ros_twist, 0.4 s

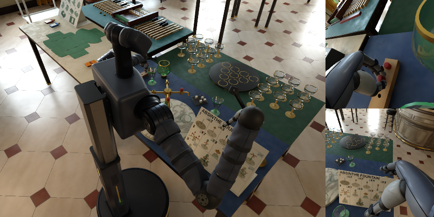R 330 -391 521, -1 50 -87, 100 0 0, 96, tips 15 -12 123, 21 106 124, 4 106 125, -13 107 122, -28 104 102. L 521 670 46, 0 0 -100, -56 -83 0, 8, tips 15 -35 124, 24 -56 125, 6 -61 125, -9 -40 61, -21 -40 55. Base. Camera -268 -760 1193, 40 59 -70, 84 -55 2

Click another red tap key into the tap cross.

right_twist: {linear: {x: 0.000, y: 0.000, z: 0.000}, angular: {x: 0.00, y: 0.00, z: 0.00}}
right_gripper: {position: 0.096}
right_thumb: {thumb_x: 0.000, thumb_y: 0.000, thumb_z: 0.000}
right_index: {index_x: 0.000, index_y: 0.000, index_z: 0.000}
right_middle: {middle_x: 0.000, middle_y: 0.000, middle_z: 0.000}
right_ring: {ring_x: 0.000, ring_y: 0.000, ring_z: 0.000}
right_little: {little_x: 0.000, little_y: 0.000, little_z: 0.000}
left_twist: {linear: {x: -0.003, y: 0.000, z: 0.075}, angular: {x: 0.00, y: 0.00, z: 0.00}}
left_gripper: {position: 0.000}
left_thumb: {thumb_x: 0.000, thumb_y: 0.000, thumb_z: 0.000}
left_index: {index_x: 0.000, index_y: 0.000, index_z: 0.000}
left_middle: {middle_x: 0.000, middle_y: 0.000, middle_z: 0.000}
left_ring: {ring_x: 0.000, ring_y: -0.002, ring_z: -0.008}
left_little: {little_x: 0.000, little_y: -0.001, little_z: -0.004}
cmd_vel: {linear: {x: 0.000, y: 0.000}, angular: {z: 0.000}}
